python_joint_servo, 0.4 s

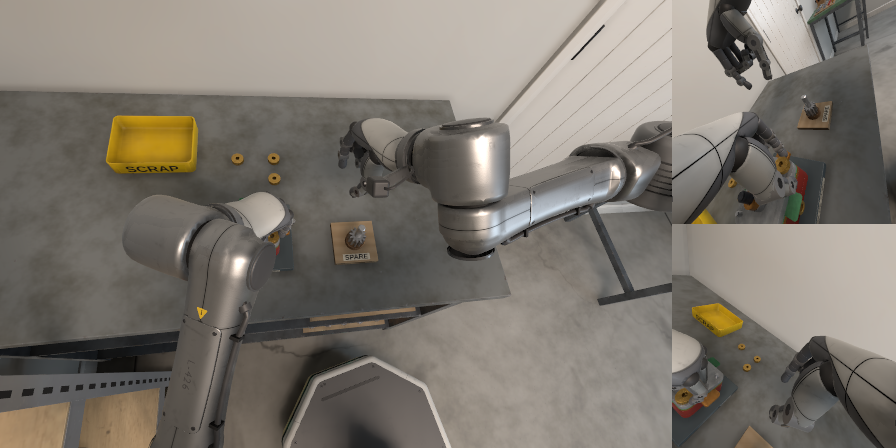R joints 54 30 -73 119 20 -89 97, 572 27 1049, 4 17 -98, 100 -1 3, 22, tips 14 24 134, 17 78 135, 7 47 80, -11 43 71. L joints 12 22 -15 120 45 -88 -24, 527 174 960, 0 -1 -100, -51 86 -1, 16, tips 15 -30 134, 17 -78 136, 6 -47 80, -11 -44 71. Torso joints 885. Base. Camera 328 208 1506, 33 -26 -91, -32 -93 15
right.servo_j([0.944, 0.526, -1.276, 2.071, 0.347, -1.551, 1.692])
right.gripper.move(0.022)
right.move_thumb(0.014, 0.024, 0.134)
right.move_index(0.017, 0.078, 0.135)
right.move_middle(0.007, 0.047, 0.080)
right.move_ring(-0.011, 0.043, 0.071)
left.servo_j([0.205, 0.377, -0.262, 2.090, 0.790, -1.541, -0.413])
left.gripper.move(0.016)
left.move_thumb(0.015, -0.030, 0.134)
left.move_index(0.017, -0.078, 0.136)
left.move_middle(0.006, -0.047, 0.080)
left.move_ring(-0.011, -0.044, 0.071)
torso.move(0.885)
base.move(0.000, 0.000, 0.000)

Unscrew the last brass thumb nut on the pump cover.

right.servo_j([0.942, 0.528, -1.277, 2.075, 0.344, -1.553, 1.694])
left.servo_j([0.239, 0.363, -0.270, 2.044, 0.777, -1.533, -0.416])
left.gripper.move(0.015)
left.move_thumb(0.015, -0.028, 0.134)
left.move_index(0.017, -0.072, 0.135)
left.move_ring(-0.011, -0.043, 0.071)
